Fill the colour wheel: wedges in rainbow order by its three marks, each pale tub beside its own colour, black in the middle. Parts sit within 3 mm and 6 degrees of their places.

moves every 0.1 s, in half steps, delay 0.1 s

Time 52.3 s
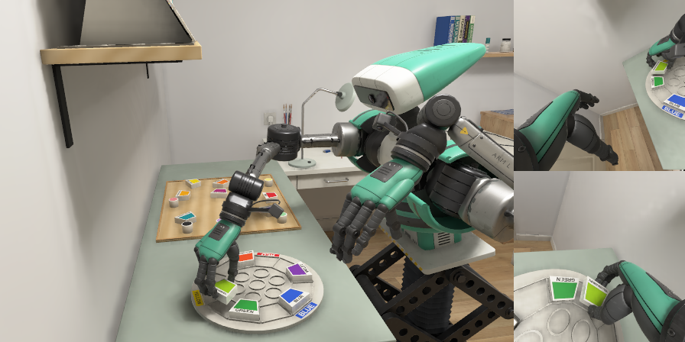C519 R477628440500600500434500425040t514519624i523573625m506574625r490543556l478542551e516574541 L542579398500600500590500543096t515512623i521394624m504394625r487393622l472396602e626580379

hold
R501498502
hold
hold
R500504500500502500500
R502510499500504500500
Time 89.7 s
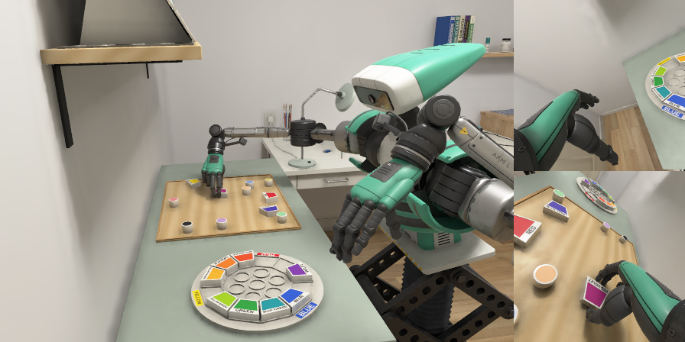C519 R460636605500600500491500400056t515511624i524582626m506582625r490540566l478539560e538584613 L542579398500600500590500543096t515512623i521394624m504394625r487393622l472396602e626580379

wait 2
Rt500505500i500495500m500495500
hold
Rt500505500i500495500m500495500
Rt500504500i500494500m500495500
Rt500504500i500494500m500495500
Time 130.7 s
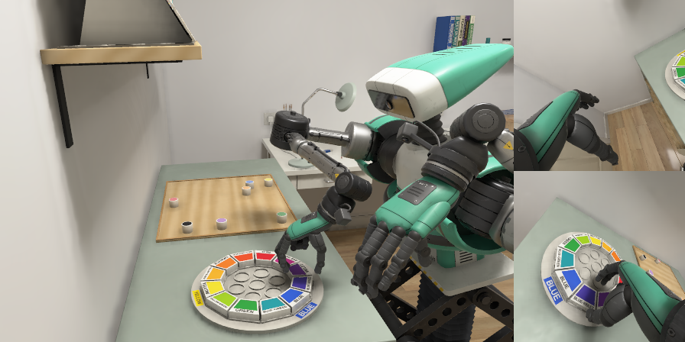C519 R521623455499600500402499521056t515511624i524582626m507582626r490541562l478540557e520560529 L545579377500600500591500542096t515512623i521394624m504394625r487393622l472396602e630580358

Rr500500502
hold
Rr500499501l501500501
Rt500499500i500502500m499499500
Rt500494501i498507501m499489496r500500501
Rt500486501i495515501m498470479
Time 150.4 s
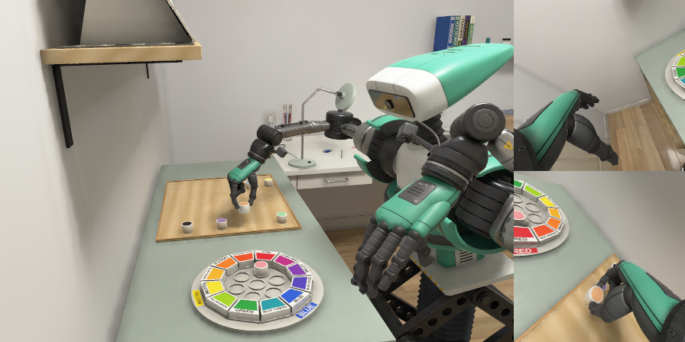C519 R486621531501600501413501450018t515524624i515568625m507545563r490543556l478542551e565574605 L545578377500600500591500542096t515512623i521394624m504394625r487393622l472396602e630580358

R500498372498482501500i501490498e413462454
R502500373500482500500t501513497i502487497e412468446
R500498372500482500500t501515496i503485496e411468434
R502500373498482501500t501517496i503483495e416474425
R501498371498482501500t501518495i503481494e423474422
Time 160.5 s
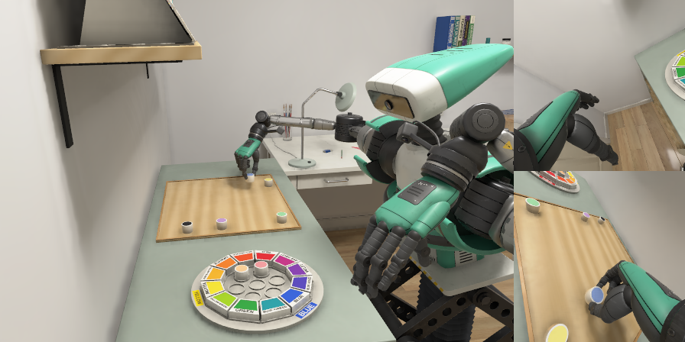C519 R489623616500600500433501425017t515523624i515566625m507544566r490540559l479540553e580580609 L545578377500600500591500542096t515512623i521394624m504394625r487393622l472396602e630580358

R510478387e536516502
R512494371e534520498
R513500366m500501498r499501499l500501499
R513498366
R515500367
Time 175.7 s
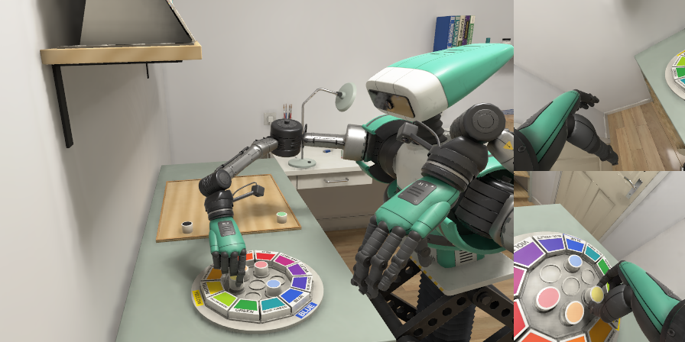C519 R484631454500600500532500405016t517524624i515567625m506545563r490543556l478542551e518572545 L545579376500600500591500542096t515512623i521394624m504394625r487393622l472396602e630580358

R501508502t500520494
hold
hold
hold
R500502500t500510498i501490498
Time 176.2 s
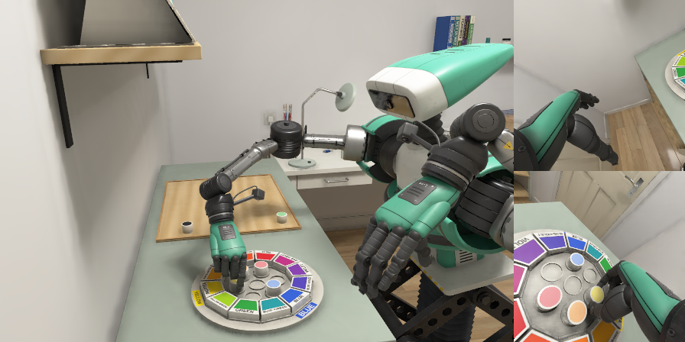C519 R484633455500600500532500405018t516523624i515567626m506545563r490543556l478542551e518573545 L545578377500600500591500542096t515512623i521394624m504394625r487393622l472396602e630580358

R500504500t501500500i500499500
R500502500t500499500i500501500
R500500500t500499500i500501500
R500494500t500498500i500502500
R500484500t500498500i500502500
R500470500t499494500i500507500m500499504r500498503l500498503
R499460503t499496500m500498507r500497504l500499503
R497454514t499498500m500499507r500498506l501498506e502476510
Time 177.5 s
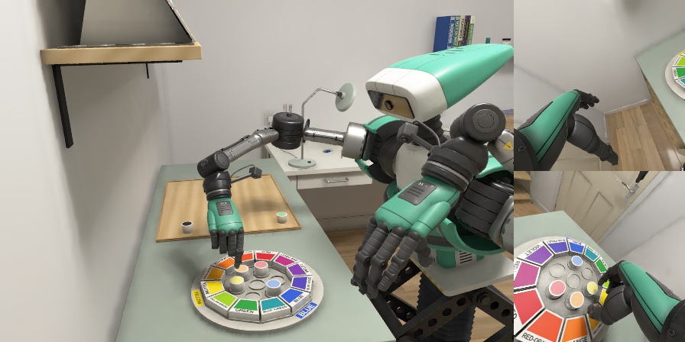C519 R482622464500600500532500405028t515517624i515576626m506544573r490540563l478540557e520567553 L545578376500600500591500542096t515512623i521394624m504394625r487393622l472396602e629580358

R478500621r500500502l500500502e529504577
R478500621e527508569
R477500619l501500501e529508562
R477500619e531506556
R478498621e530504550
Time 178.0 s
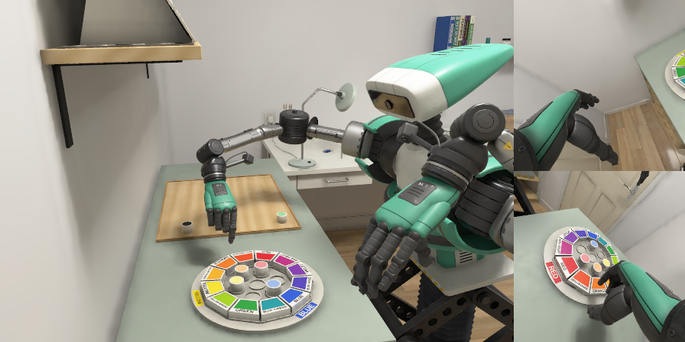C519 R477621493500600500532500405028t515517624i515576626m506544574r490540566l478539559e527569571 L545579377500600500591500542096t515512623i521394624m504394625r487393622l472396602e630580358

R478500621e527506543
R477504619e524508535
R478510616
R480514602
R484518585
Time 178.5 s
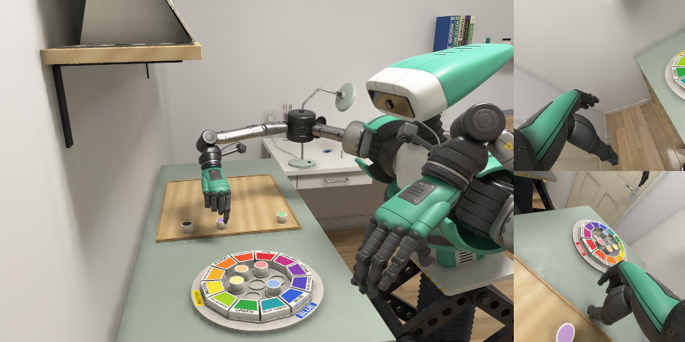C519 R471622526500600500532500405028t515517624i515576626m506544574r490540566l479540559e534572583 L545578377500600500591500542096t515512623i521394624m504394625r487393622l472396602e630580358

R487520562
R492520543
R496514521
R499506507500502500500
hold
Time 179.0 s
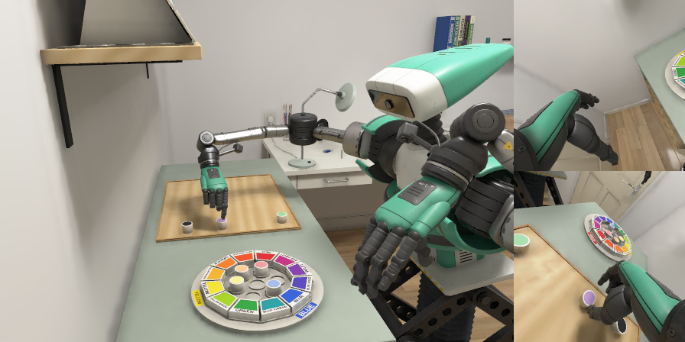C519 R468627538500600500532500405028t515517624i515576626m506544574r490540566l479540559e535574584 L545579377500600500591500542096t515512623i521394624m504394625r487393622l472396602e630580358

hold
hold
hold
R500510500
R502522499
R502530499e500504500
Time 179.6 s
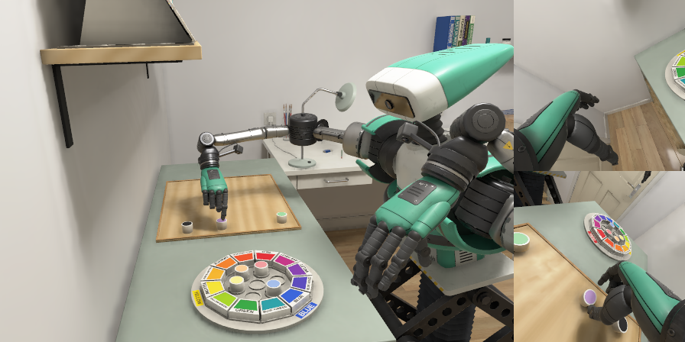C519 R468628538500600500531500405028t515517624i515576626m506544574r490540566l479540559e535574585 L545578377500600500591500542096t515512623i521394624m504394625r487393622l472396602e630580358

R500530500e499502498
R500524500
R500518500
hold
hold
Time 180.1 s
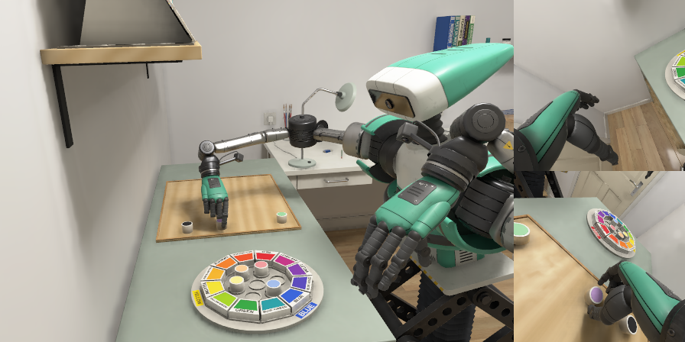C519 R468635538500600500531500405028t515517624i515576626m506544574r490540566l479540559e535576584 L545579377500600500591500542096t515512623i521394624m504394625r487393622l472396602e630580358

hold
Rt500503500i501496500
Rt500505500i501494500
Ri500494500
Rt500504500i500494500
Rt500504500i500494500
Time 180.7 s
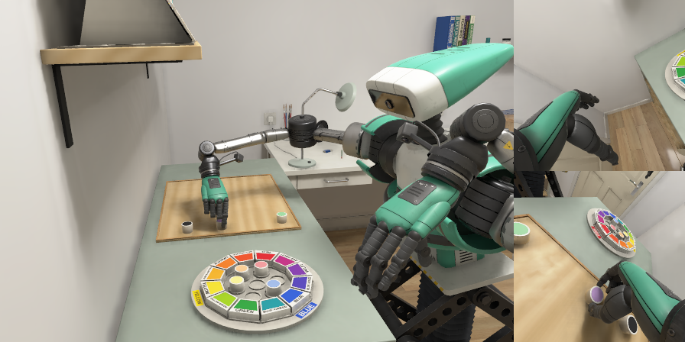C519 R468634538500600500531500405021t515522624i515570626m506544574r490540566l479540559e535576584 L545579377500600500591500542096t515512623i521394624m504394625r487393622l472396602e630580358

Ri500494500
Ri500495499
Rt501511497i502488496m500500498r500500498l500500498
Rt501519495i503482494m500500497r500500497
Rt502521495i503481494m500500497r500500497l501500497
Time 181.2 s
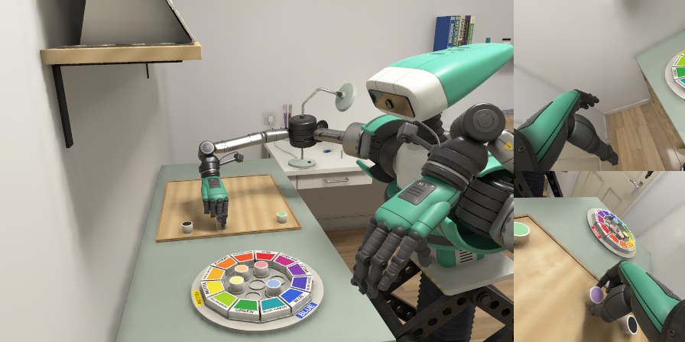C519 R468635538500600500531500405017t515523624i516566625m507544572r490540564l479540558e535576584 L545579377500600500591500542096t515512623i521394624m504394625r487393622l472396602e630580358

R500496500t501521495i502481494m500500497r500500497
R500482500m500500497r500500497l501500498
R501466497m500500497r500500497l500500498
R508456488m500500497r500500497l500500498
R517454473
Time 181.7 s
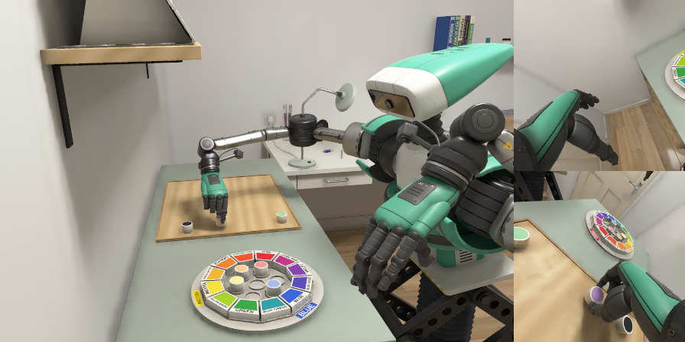C519 R469629537500600500531500405017t515524624i515566625m507544567r490540560l479540554e536574585 L545578377500600500591500542096t515512623i521394624m504394625r487393622l472396602e630580358

R526452454m500500497r500501497l500501498
R533456436
R544470414m500500497l500501498e503482501
R553486399e498482496
R557496393m500501499r500501499l500501499
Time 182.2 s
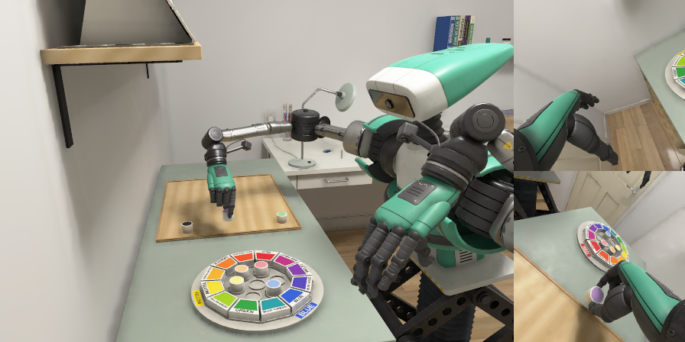C519 R477621522500600500531500405017t515524624i515566625m507544563r490541557l478541552e537571586 L545579377500600500591500542096t515512623i521394624m504394625r487393622l472396602e630580358

R556498391
R556498391
R558500391500498500500r499502499e479486470
R558500392e476482465
R558498391e473482457
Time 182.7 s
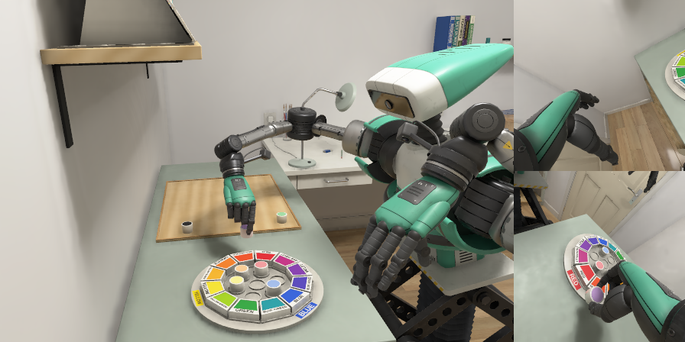C519 R492621492500600501532501405017t515524624i515566625m507545563r490543556l478542551e532567579 L545578377500600500591500542096t515512623i521394624m504394625r487393622l472396602e630580358

R558500392e471488452
R555500394e471488447
R549508407e474492448
R541514422e479494455
R530520444e484496463
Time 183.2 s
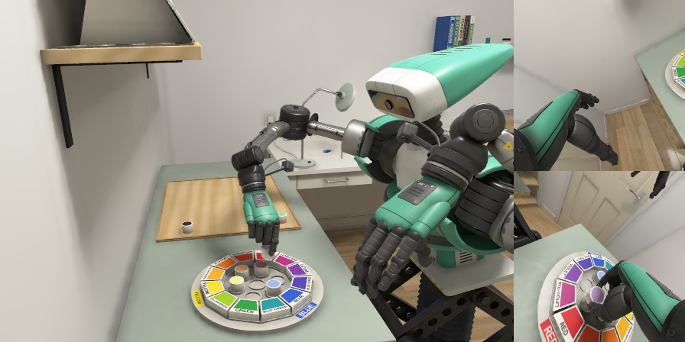C519 R504622469500600501532501405017t515524624i515566625m507545563r490543556l478542551e526565568 L545579376500600500591500542096t515512623i521394624m504394625r487393622l472396602e629580358

R521522463
R509528481
R504534494
R500524500
hold
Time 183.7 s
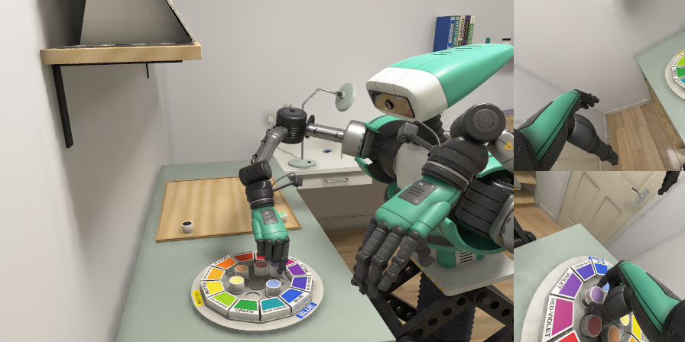C519 R508628462500600500532500405017t515524624i515566625m507545563r490543556l478542551e523566562 L545579377500600500591500542096t515512623i521394624m504394625r487393622l472396602e629580358

hold
hold
R501502502
R500508500
R500514500
R500514500
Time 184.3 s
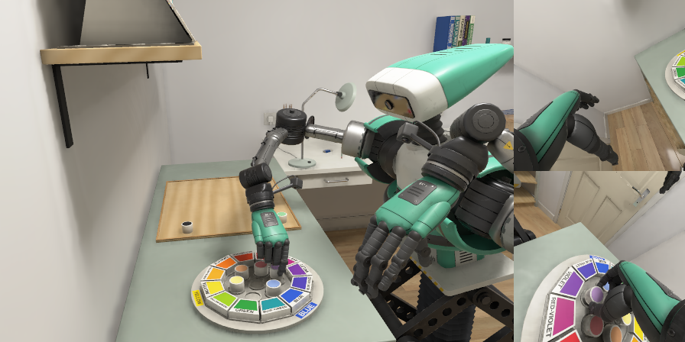C519 R508630462500600500532500405017t515524624i515566625m507545563r490543556l478542551e523567562 L545578377500600500591500542096t515512623i521394624m504394625r487393622l472396602e629580358

R500514500
R500512500
R500508500
hold
hold
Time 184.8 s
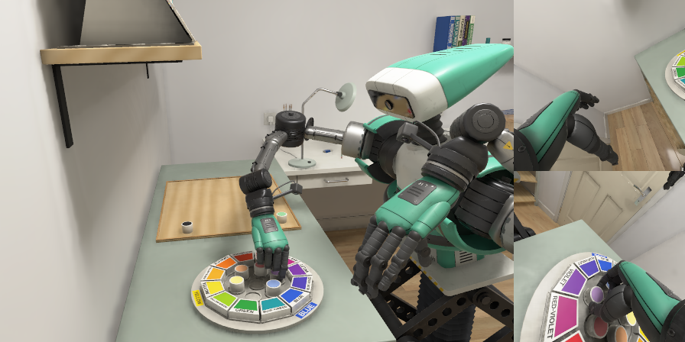C519 R508633462500600500532500405017t515524624i515566625m507545563r490543556l478542551e522569562 L545578377500600500591500542096t515512623i521394624m504394625r487393622l472396602e629580358

R501502502t500510498i501490498
R500504500t501500500i500499500
Rt500499500i500501500
R500500500t500498500i500501500
R501492502t500498500i500502500
R500482500t500498500i500502500e502486499
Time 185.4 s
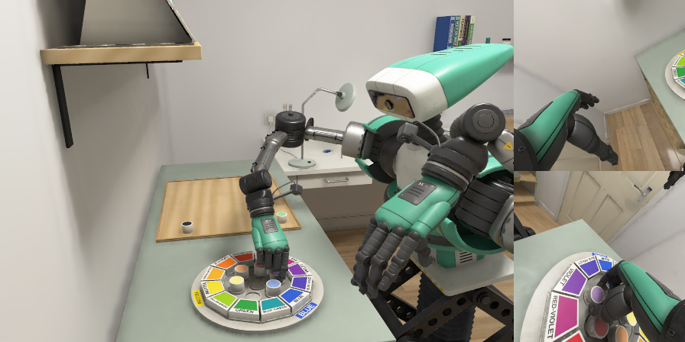C519 R508633462500600500532500405021t515521624i515569626m507545563r490543556l478542551e522569562 L545579376500600500591500542096t515512623i521394624m504394625r487393622l472396602e629580358

R500470500t500495500i500507500m500499504r500498504l501498502
R501462502t500497500m500499506r500499504l501498503
R502456514m500500506r500500505l500498506
R503456532500502500500m499500506r500499505
R506466554500504500500m499499505r500500503l500500504
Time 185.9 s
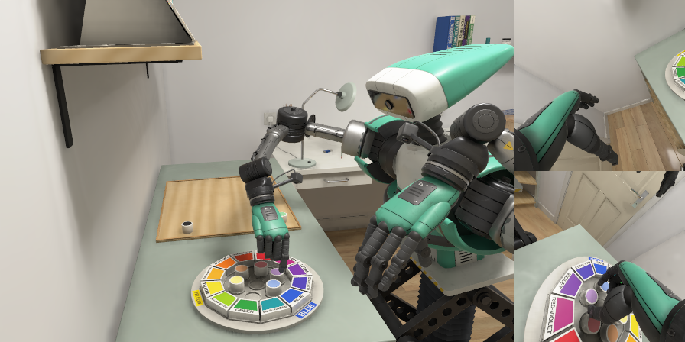C519 R508624465500600500531500405028t515517624i515576626m506544570r490541562l478539557e524565565 L545579376500600500591500542096t515512623i521394624m504394625r487393622l472396602e629580358

R507480573499506498500r500500502e535494566
R509492596499508498500m500500502r500500502l501500502e548502582
R509496612500508500500e564508594 Le503498501
R511500622502510499500e577514598
R511498623502512499500r500499501
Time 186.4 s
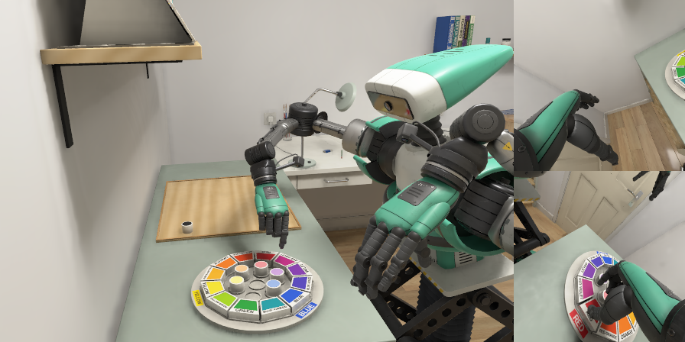C519 R510621486500600499526499403028t515517624i515576626m506543574r490541565l479539559e534565581 L545578376500600500591500542096t515512623i521394624m504394625r487393622l472396602e629581358

R511502623502514499500
R510500624502514499500
R510500624502514499500
R511500623502516499500
R511504623502516499500
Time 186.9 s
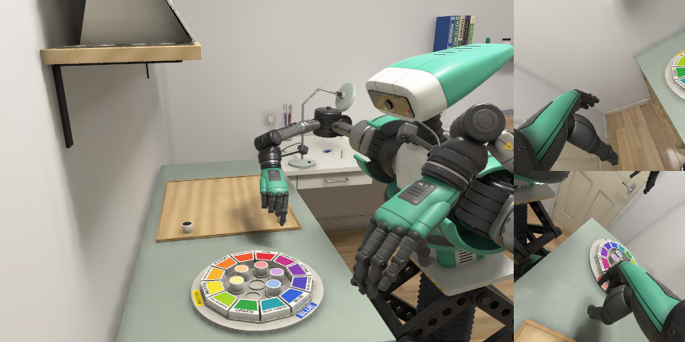C519 R513621520499600499512499401028t515517624i515576626m506543574r490540566l479539560e564574605 L545579377500600500591500542096t515512623i521394624m504394625r487393622l472396602e630580358

R511510622502518499500
R509516607502516499500
R507520588502514499500
R504522566502510499500e546522502
R503522547502508499500
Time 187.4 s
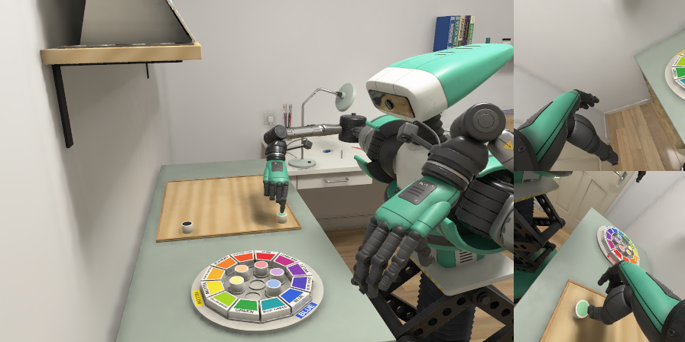C519 R515625544500600499499499400028t515517624i515576626m506543574r490540566l479539560e584581610 L545578377500600500591500542096t515512623i521394624m504394625r487393622l472396602e630580358

R501514523
R499504509
hold
hold
hold
R500510500
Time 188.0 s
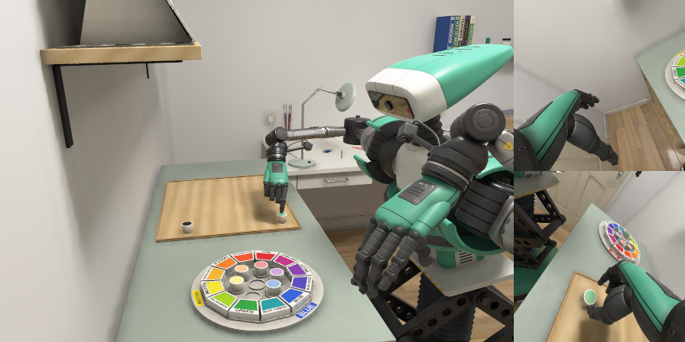C519 R515627547500600500497500400028t515517624i515576626m506543574r490540566l479539560e586582610 L545578377500600500591500542096t515512623i521394624m504394625r487393622l472396602e629581358

R499522498
R499530498
R500530500
R500524500
R500518500
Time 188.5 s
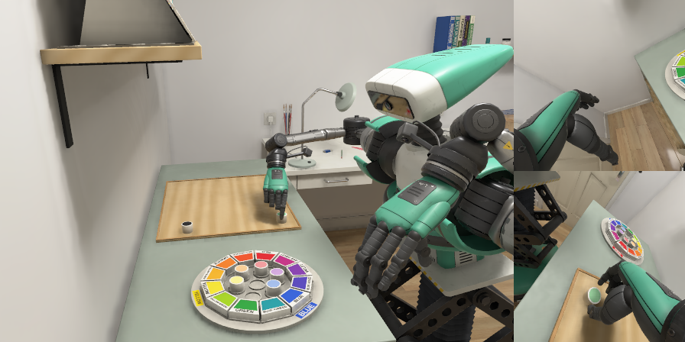C519 R515633547500600500497500400028t515517624i515576626m506543574r490540566l479539560e586582610 L545579377500600500591500542096t515512623i521394624m504394625r487393622l472396602e629581358

hold
hold
hold
Rt500503500i500496500
Rt500505500i500494500
Rt500505500i500494500
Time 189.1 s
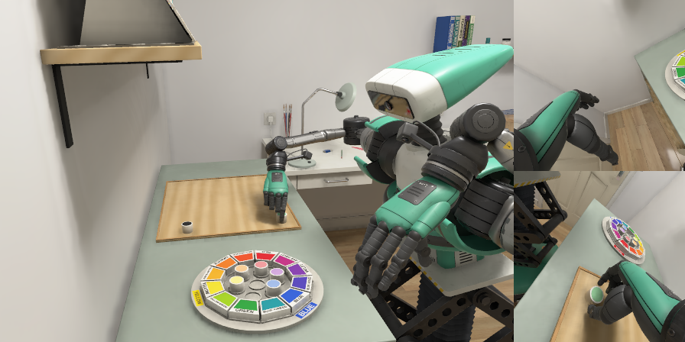C519 R515634547500600500497500400025t515519624i515574626m506543574r490540566l479539560e586582610 L545578377500600500591500542096t515512623i521394624m504394625r487393622l472396602e629581358

Rt500504500i500493500
Rt500504500i500493500
Rt500504500i500493500
Rt500505499i501494498
Rt501512497i502487496m500500498r500500498l500500498
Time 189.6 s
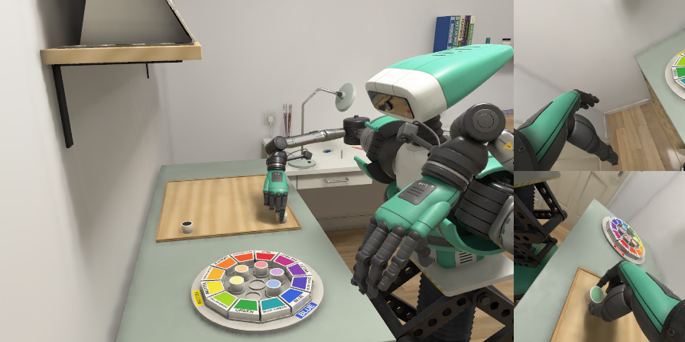C519 R515634547500600500497500400018t515523625i515567626m506543574r490540566l479539560e586582610 L545578377500600500591500542096t515512623i521394624m504394625r487393622l472396602e629581358

Rt502520494i503481493m500500497r500500497l501500497
Rt502521494i503481494m500500497r500500497
R502498499t502521494i503480494m500500497r500500497l501501497
R502482499m500500497r500500497
R499466498m500500497r500500497l500500498
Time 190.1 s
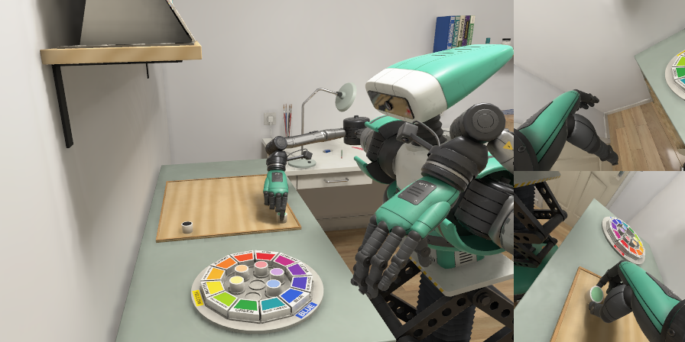C519 R515634547500600500497500400016t515524624i515567625m506544570r490540562l479540556e586582610 L545578377500600500591500542096t515512623i521394624m504394625r487393622l472396602e629581358

R492454486500506500500m500500497r500501497l500500498
R481454471499514498500
R468454451499524498500m500500497r500501497l500501498
R456458432500532500500
R445470408500542500500m500500497r500501498l500501498
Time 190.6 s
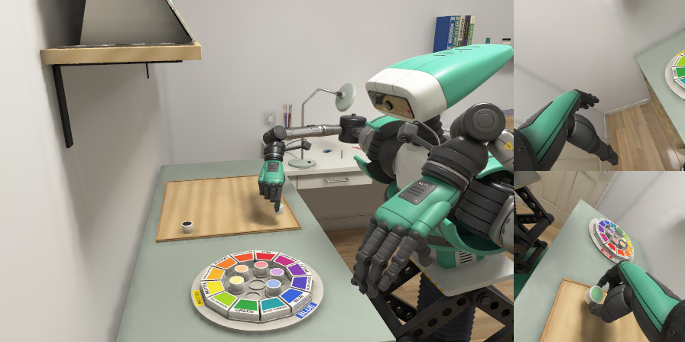C519 R511623540501600500485500401016t515524624i515567626m506544565r490541557l478541552e582581609 L545578377500600500591500542096t515512623i521394624m504394625r487393622l472396602e629581358

R437486392500550500500
R434496382500556500500e401460471
R438498376499558503500m500501499r499501499e397452457
R444498374500560504500
R454502372499562503500
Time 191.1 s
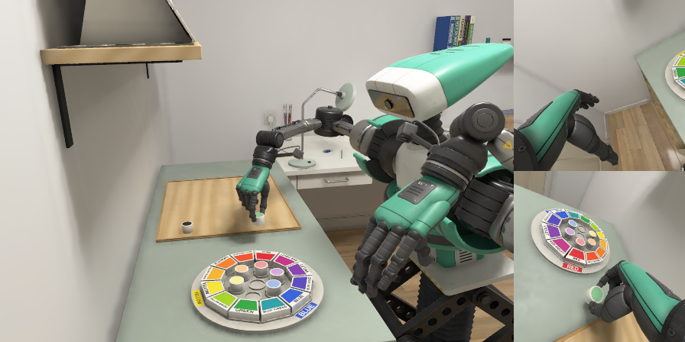C519 R494620509501600501439501420016t515524624i515567626m506545563r490542556l478541551e554569599 L545579377500600500591500542096t515512623i521394624m504394625r487393622l472396602e630580358

R461500369499566503500
R470500365499568503500e389450378
R483498364499568503500e397450357
R496498364501568502500
R508498366501570502500
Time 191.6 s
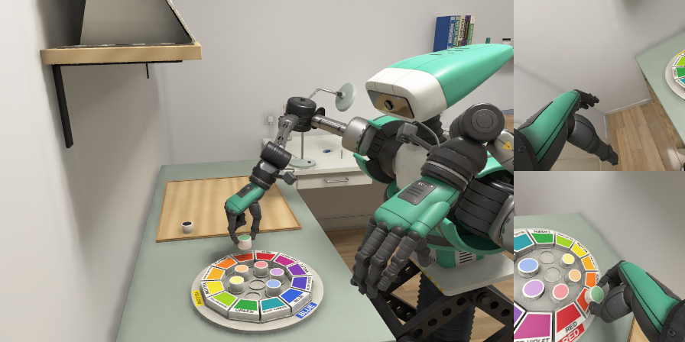C519 R488620479501600500408501461017t515524624i515567626m506545562r489542556l478541551e531560576 L545579377500600500591500542096t515512623i521394624m504394625r487393622l472396602e630580358

R519502370501570502500e452482321
R521508387499560503500e474492333
R521514406499550503500e490504365
R517520434500538500500e498514399
R513524455500526500500e502516428
